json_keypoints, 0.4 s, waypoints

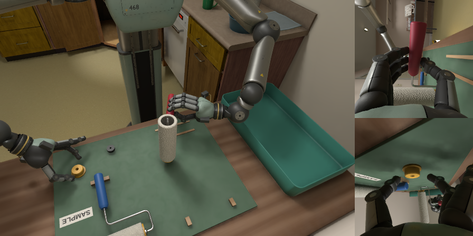R 501 -391 40, 21 60 -77, -94 34 1, 59, tips 0 -40 145, 23 103 129, 0 37 147, -23 99 132. L 443 -20 126, -45 -89 -5, 3 4 -100, 21, tips 0 22 144, 23 -17 146, 0 -17 146, -23 -17 146. Base. Camera 949 -224 677, -62 27 -74, 37 93 3
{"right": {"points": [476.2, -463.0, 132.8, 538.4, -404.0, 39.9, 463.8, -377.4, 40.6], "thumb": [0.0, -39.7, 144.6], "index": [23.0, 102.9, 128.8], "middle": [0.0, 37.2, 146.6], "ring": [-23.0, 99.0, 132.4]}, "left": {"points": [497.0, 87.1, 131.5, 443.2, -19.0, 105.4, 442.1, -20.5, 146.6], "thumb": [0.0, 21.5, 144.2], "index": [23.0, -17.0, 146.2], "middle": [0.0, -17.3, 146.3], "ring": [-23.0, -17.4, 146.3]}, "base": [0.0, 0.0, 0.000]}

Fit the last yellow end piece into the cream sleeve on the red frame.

{"right": {"points": [475.9, -462.6, 120.9, 531.7, -401.3, 28.2, 470.5, -379.3, 28.7], "thumb": [0.0, -32.2, 144.6], "index": [23.0, 103.5, 128.6], "middle": [0.0, 29.5, 146.6], "ring": [-23.0, 102.6, 128.8]}, "left": {"points": [496.7, 87.0, 131.4, 442.6, -19.3, 112.9, 442.1, -20.4, 139.1], "thumb": [0.0, -9.5, 128.3], "index": [23.0, 0.1, 139.7], "middle": [0.0, 0.1, 139.7], "ring": [-23.0, 1.6, 138.4]}, "base": [0.0, -0.1, 0.000]}
